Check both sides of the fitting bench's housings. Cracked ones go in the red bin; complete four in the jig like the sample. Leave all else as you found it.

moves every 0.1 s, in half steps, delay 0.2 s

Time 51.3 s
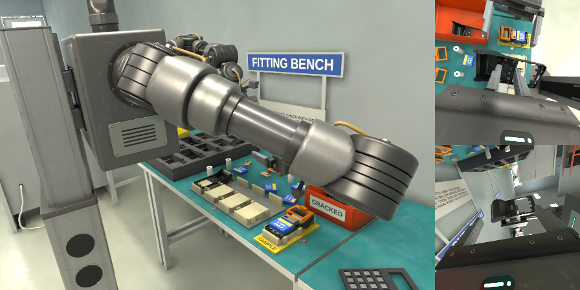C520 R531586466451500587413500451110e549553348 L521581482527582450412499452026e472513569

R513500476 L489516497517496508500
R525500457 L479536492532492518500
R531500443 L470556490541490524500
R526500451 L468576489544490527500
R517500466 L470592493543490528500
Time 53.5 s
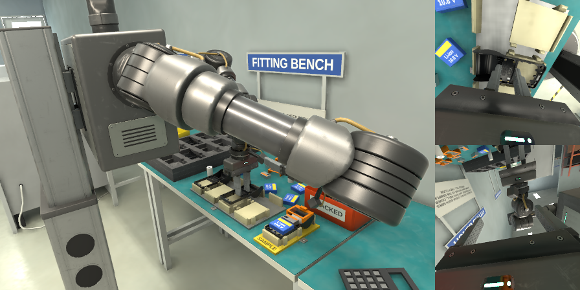C520 R539586453451500587413500451110e546549339 L510629479500600500419500442026e496529530

L500510500
L500508500
L500508500
L500508500
hold
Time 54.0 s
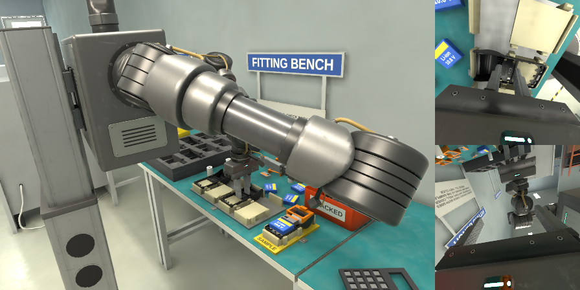C520 R539586453451500587413500451110e546549339 L510632479500600500419500442026e496531529

L500500500
hold
hold
hold
hold
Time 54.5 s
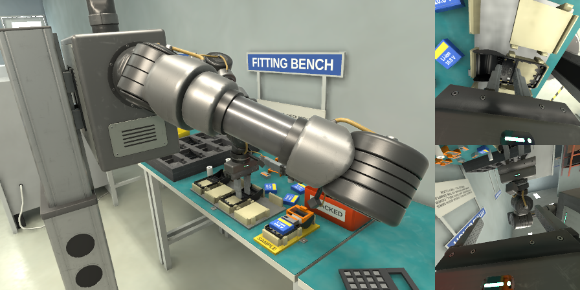C520 R539586453451500587413500451110e546549339 L510632479500600500419500442026e496531530

hold
L500500500500500500510
hold
hold
hold
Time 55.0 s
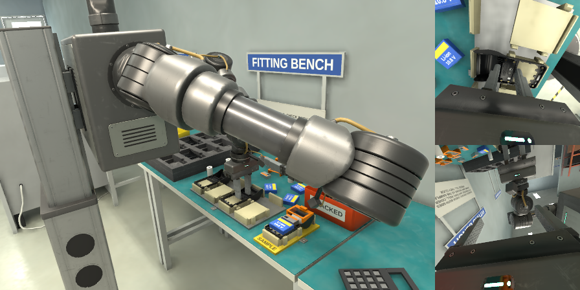C520 R539586453451500587413500451110e546549339 L510632479500600500419500442036e496531529

L498496501
L498480501
L495464508500496500500
L483450529500486500500
L470448554500474500500
L456460578500462500500
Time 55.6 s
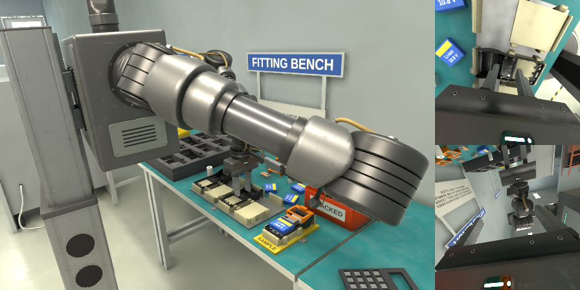C520 R539586453451500587413500451110e546549339 L509627480500600500420500440036e495526533

L449478590500456500507
L445488597500452500500
L446492596500452500500
L446494596501452502500e434488587
L445496597501452502500e426490585
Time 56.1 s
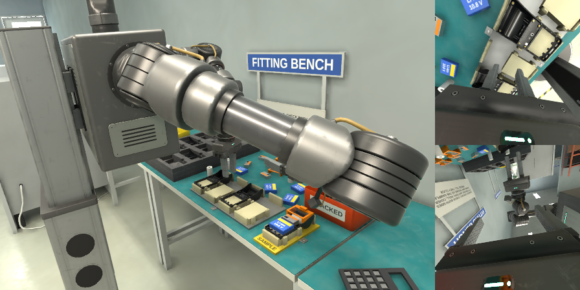C520 R539586453451500587413500451110e546549339 L497619502501600500447500415043e482522557

L445498594500452500500e416496584
L445500597500452500500e406496583
L446500596500454500500e402492574
L446502596501452502500e397494570
L445504594501452502500e394496560
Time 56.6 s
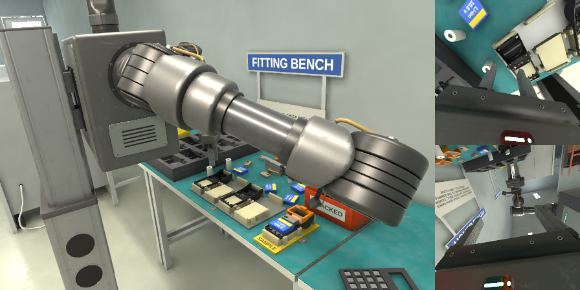C520 R539586453451500587413500451110e546549339 L483618528501600500489500401043e459520579

L446502596500452500500e388496550
L446502596500452500500e384494545
L446504596501452502500e388500536
L449504590501456502500e398500525
L455504579500462500500e411498515
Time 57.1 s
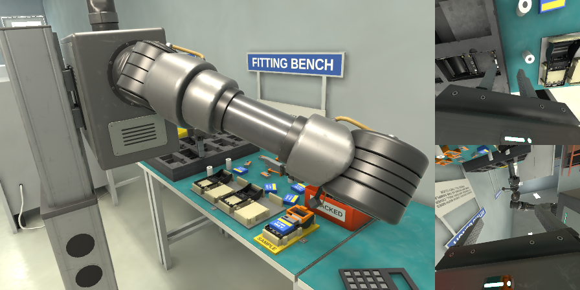C520 R539586453451500587413500451110e546549339 L469619553500600500533500406043e430520593

L467504558502472499500e438494510
L480502536502482499500e463498504
L490500518501490502500
L496498509
hold
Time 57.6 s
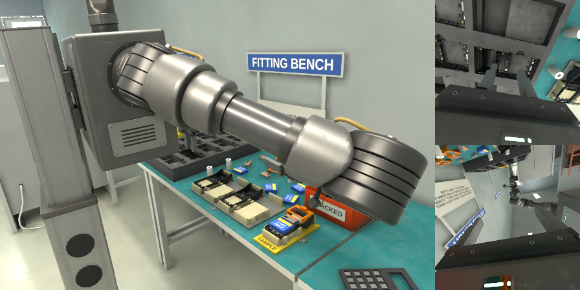C520 R538586453451500587413500451110e546549339 L460620569500600500557500418043e414519595

hold
hold
L497518499500498500500
L495534499
L495542499
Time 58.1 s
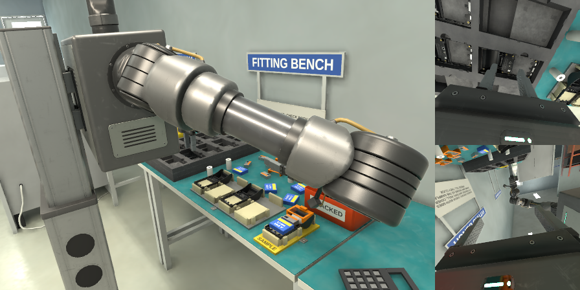C520 R539586453451500587413500451110e546549339 L460620570500600500558500418043e414520595

L498540501
L500528500
L500514500499500498476
L500506500
L500504500
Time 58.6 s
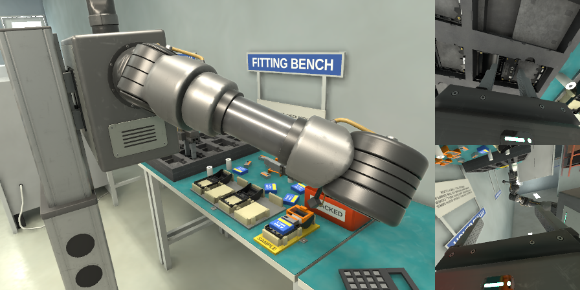C520 R539586453451500587413500451110e546549339 L459629570500600500558500419043e415525595

hold
hold
hold
hold
R491500515 L500484500501500502490
R480498536 L500464500
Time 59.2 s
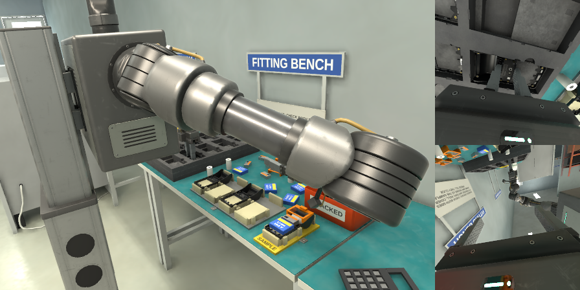C520 R539586453451500587413500451110e546549339 L459630570500600500559499419027e415525595

R464498564 L501430497
R454498582e509518527 L505404492501504497500e482446502
R459500572e514524550 L519398474504516495500e504442500
R472500550e511516540 L537404454505530492500e530446496
R486502527e506510522 L552422435507540489500e554456493
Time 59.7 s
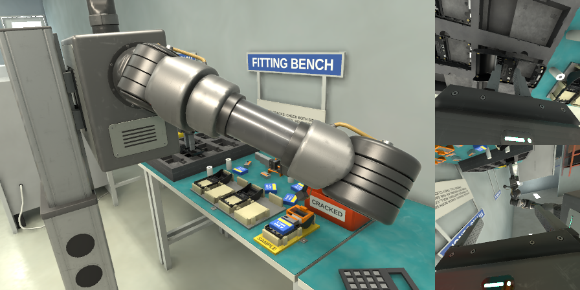C520 R531585467452500588412500452110e549555349 L460613569502600501557500418026e413515595

R495500510e502504508 L560438426506546487500e568462489
Re501502502 L561452420505550485500e575470485
R500498500 L561460420504550484500e575474480
L564466416501550483500e572478480
L566470415500550481500e568484477
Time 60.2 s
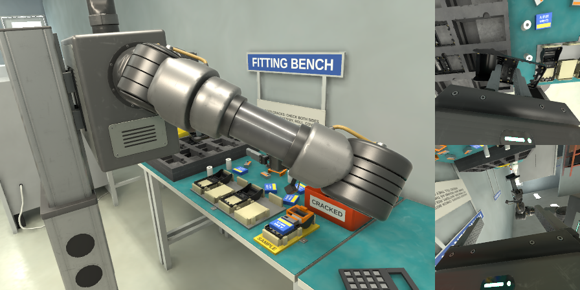C520 R528586472451500587413500451110e549556352 L474596551514599503521500402026e431505591

L566472415498550482500e563488476
L564474414496552482500
L563476412494552483500
L563480412493552481500
L561482411491550482500
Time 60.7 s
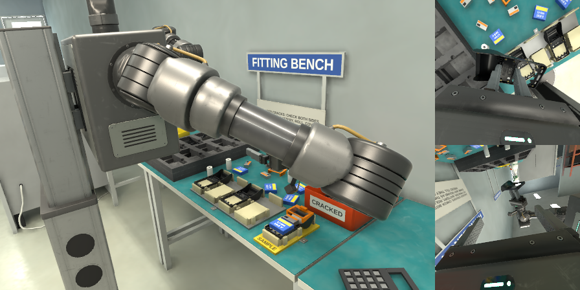C520 R528586472451500587413500451110e549556352 L491588528529595492474500403026e447503585

L561482411490550483500e540516480
L561482411489552486500
L561484411487552487500
L557486413485550488500
L553488421485546488500
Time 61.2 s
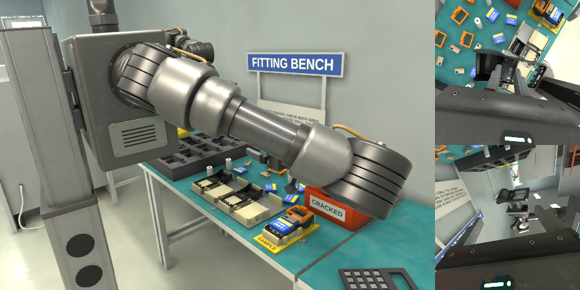C520 R528586472451500587413500451110e549556352 L507583505533589469433500426026e459508579

L539490441489534490500
L524494462492522495500
L512496481496510498500
L504500491499504498500e507496493
L501500497500502500500
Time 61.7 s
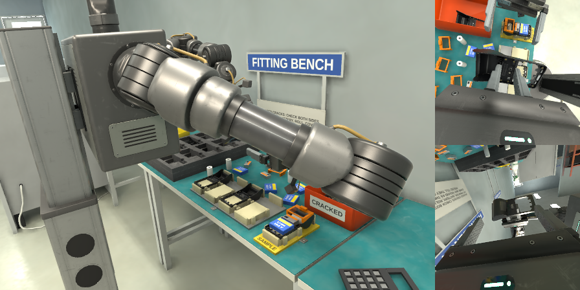C520 R528586472451500587413500451110e549556352 L518581488527583451413500451026e467513574

hold
hold
hold
L491506505507498503500
L477516509515496509500
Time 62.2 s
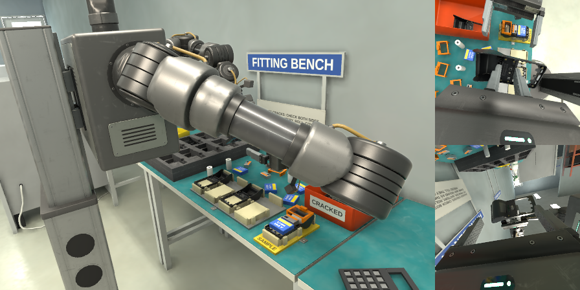C520 R528586472451500587413500451110e549556352 L518581488527583451412500452026e467512573

L460536515529494517500
L445556522541490524500
L441574527544490527500
R500500500 L441590527543490528500
L451604523535492523500e559536429
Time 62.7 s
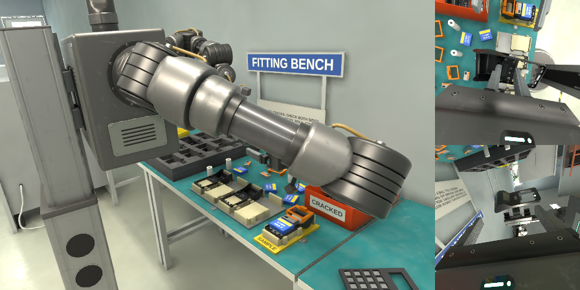C520 R528586472451500587413500451110e549556352 L509590492517595472415499447026e477507563

L459612518528494518500
L472612512519496512500
L483608506511496507500
L492582502505498504500
L497552502
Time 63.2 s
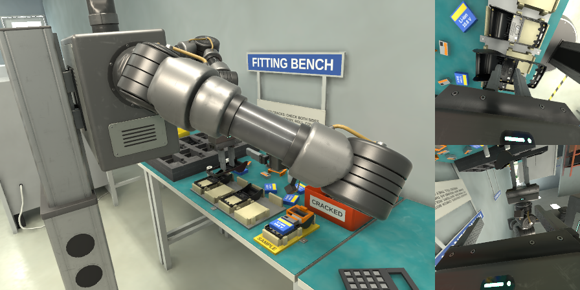C520 R528586472451500587413500451110e549556352 L498618496500600499419500442026e488523549

L500526500
L500512500
L500504500
hold
hold
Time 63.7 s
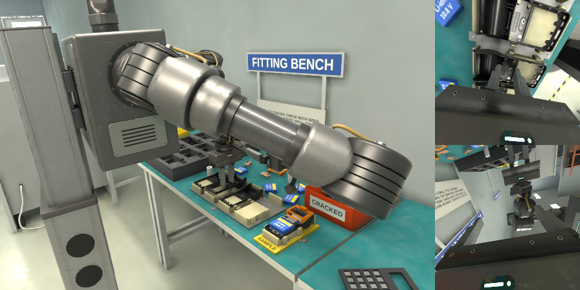C520 R528586472451500587413500451110e549556352 L498629497499600500419499441026e487529549

hold
L500500500
L500504500
L500508500
L499510498
L499510498
L500510500
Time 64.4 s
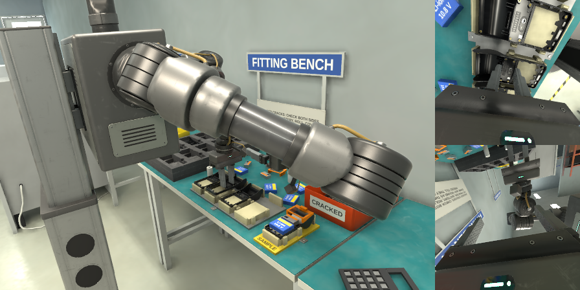C520 R528586472451500587413500451110e549556352 L498630497499600500419499441026e487531548

L500508500
L500512500
hold
L500500500
hold
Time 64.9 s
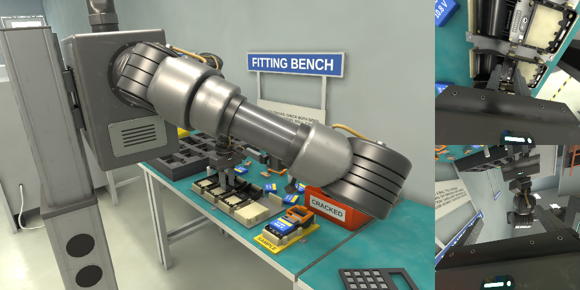C520 R528586472451500587413500451110e549556352 L498632497499600500419499441026e487532548

hold
hold
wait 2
L500500500500500500510
hold
hold
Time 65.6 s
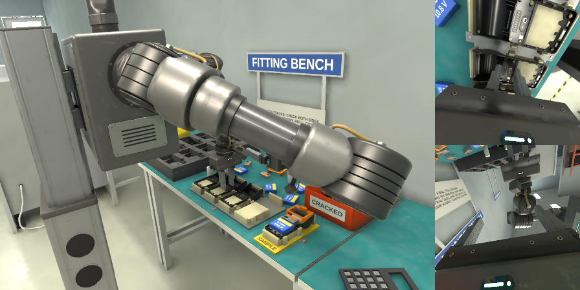C520 R528586472451500587413500451110e549556352 L498632497499600500419499441026e487532548

hold
L500496500
L500480500
L497464507500498500500
L486450534500488500500
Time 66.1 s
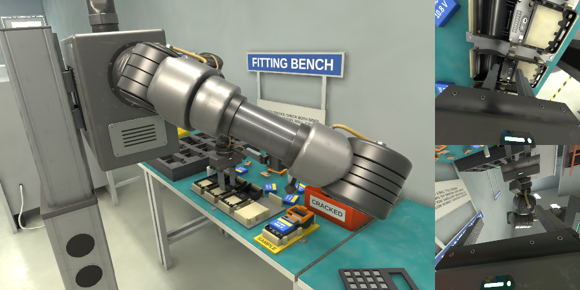C520 R528586472451500587413500451110e549556352 L498630497499600500419499442036e487531548

L475448567500476500500
L466460594500466500500
L460478607500460500507
L457488613500456500500
L459492614500456500500e402484586
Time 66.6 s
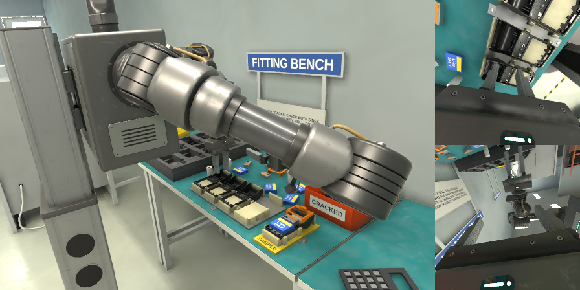C520 R528586472451500587413500451110e549556352 L491620515500600500434499425036e475522566

L458494612500458500500e399482576
L458496615500458500500e391482571
L458496612500458500500e391488560
L457498613501456502500
L458500612501458502500
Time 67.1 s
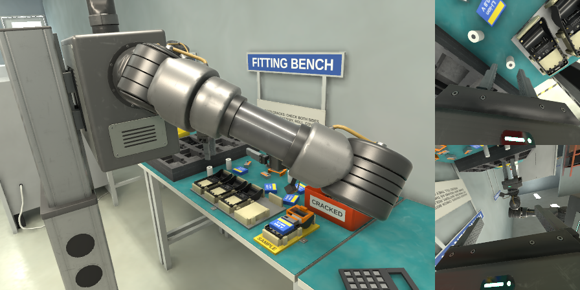C520 R528585472451500587413500451110e549556352 L480618545500600499469499405043e447518586

L459500614502458499500
L458502612502458499500
L458502612501458502500
L458502612501458502500e429494511
L460502611500458500500e436496506
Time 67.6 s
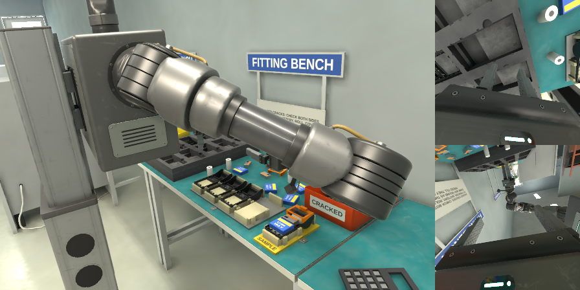C520 R528586472451500587413500451110e549556352 L469618575500600499508499400043e421518594

L460502611502458499500e444500504
L459502614502456499500e453504503
L461504608500460500500e471502502
L465504596501464502500
L474502572503472501500
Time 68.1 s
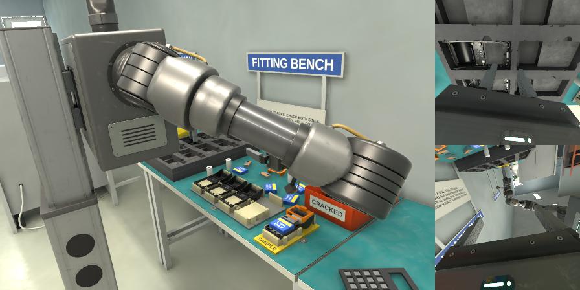C520 R528586472451500587413500451110e549556352 L459619604500600499545499411043e407518595

L483502545503482501500
L491500524500492500500
L496500509500496500500
hold
L500500500
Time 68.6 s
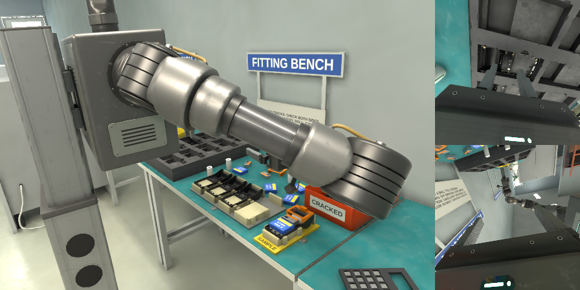C520 R528586472451500587413500451110e549556352 L454620616500600499558499419043e406519595

hold
hold
L502516499
L503534501
L503542501502502499500
L500540500
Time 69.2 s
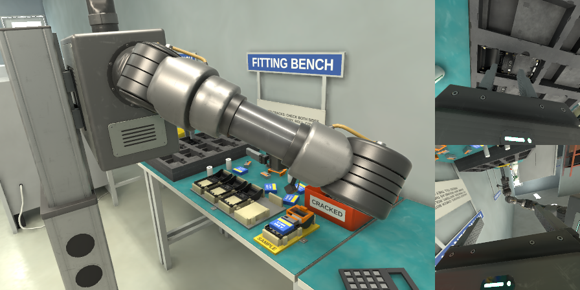C520 R528586472451500587413500451110e549556352 L455623616500600500558500419043e408520595

L500526500
L500512500500500500476
L500506500
L500504500
hold
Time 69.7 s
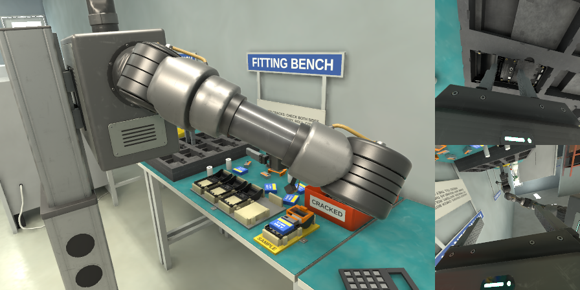C520 R528586472451500587413500451110e549556352 L455629616500600500558500418037e410524595

hold
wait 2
R510500482 L500482500500500500490
R522500459 L502458499
R540500427 L503422493
R550500406 L508396483502504499500
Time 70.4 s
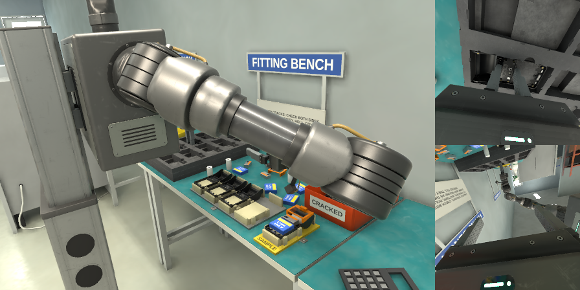C520 R529586470451500587413500451110e549554349 L455627616500600500558500418027e408522595

R545498416 L525398452502516496500e476450498
R531500443 L541416421505526492500
R517500473 L554436404506532491500
R507500489 L557452397504536491500
R502500496 L558462392503536489500
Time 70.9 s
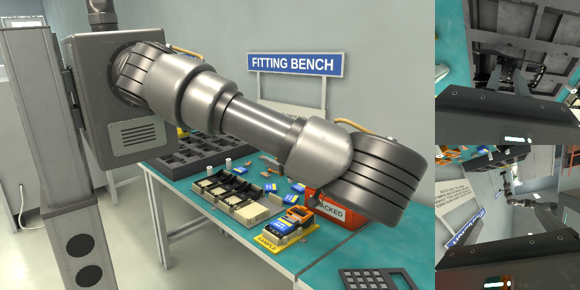C520 R539586451452500587413500452110e545548338 L461604604505600503546501411026e403511595

L560468388502536487500e537478499
L561470385502538487500
L563472384502538487500
L561476385499538487500
L561478385499538487500
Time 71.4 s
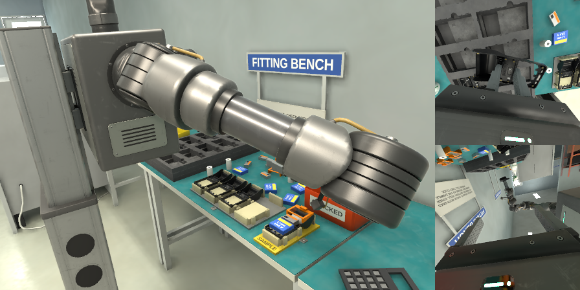C520 R540586450451500587413500451110e545549338 L477595576516599503515501401026e414507594

L560480384499538487500e580486486
L560482384497538488500e585484481
L560482384496536486500e588488472
L561484381496536486500e591492468
L558484385494538487500e588498463
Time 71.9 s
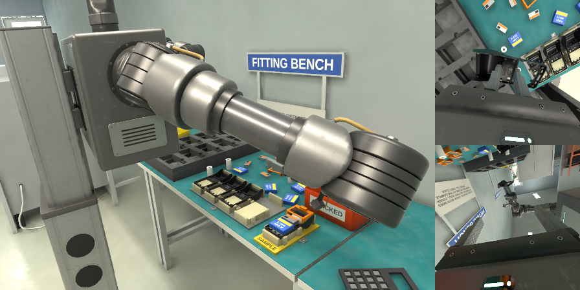C520 R540586450451500587413500451110e545548338 L493589545528596495480500402026e436503589

L559484382494538487500e586500461
L559486382493538488500e583506459
R500500500 L557488383493538488500e580510454
L557486383491538489500e576510449
L556488381491538489500e574514445
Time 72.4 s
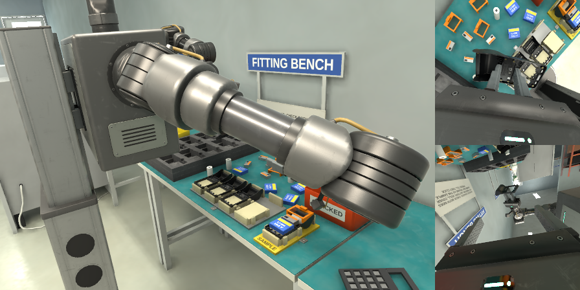C520 R540586450451500587413500451110e545548338 L508585514534592480448500414026e459503578

L556488381491536489500e570520446
L556488381489536490500e567520440
L553490388489536490500e560518440
L550490394489534490500e553520442
L538494420491526494500e541518452
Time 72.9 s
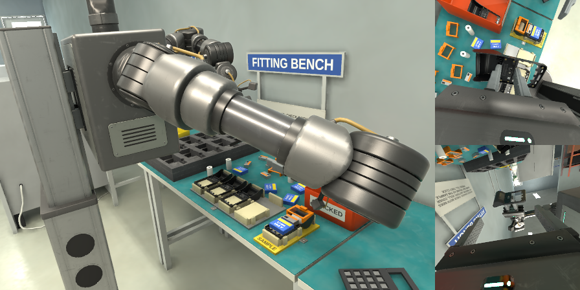C520 R540586450451500587413500451110e545549338 L523582482532586461423500437026e478507562

L525496449493516497500e525512468
L512498474496508498500e511504487
L505498490e504502495
L501498497500502500500
hold
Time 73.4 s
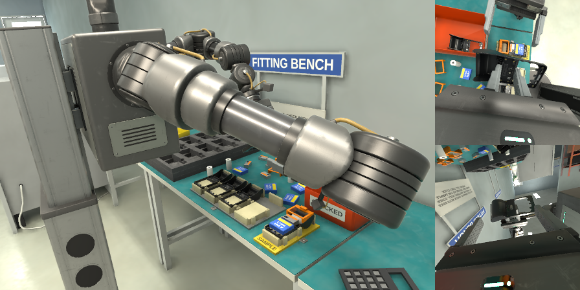C520 R540586450451500587413500451110e545549338 L530581466528583451413500451026e484510554

hold
hold
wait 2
R505500490 L496506500507498503500
R513500476 L491516496515496509500
R523500458 L484536489529494517500
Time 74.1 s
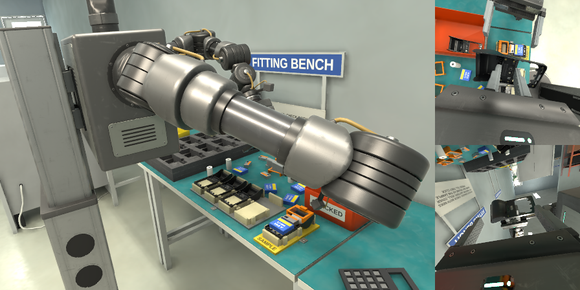C520 R540586450451500587413500451110e544548337 L530581466527583451413500451026e485509553

R531500443 L479556485541492524500
R528500450 L477578486544490527500
R519500465 L477594489544490527500
R508500483 L479606492537492522500
R505498492 L484612496527494517500
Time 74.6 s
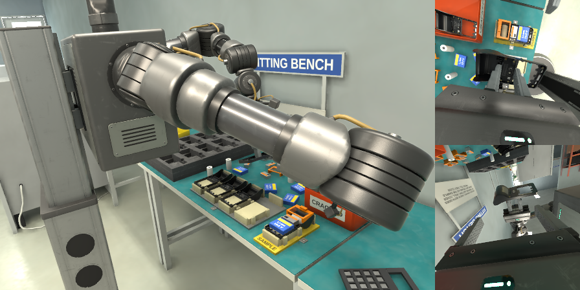C520 R546586439452500587413500452110e542545332 L526596463512597480416499446026e497507527

L489612497516496511500
R500500500 L493604497509498506500
L496576498504500502500
L498548501e497550495
L501524502e496534505
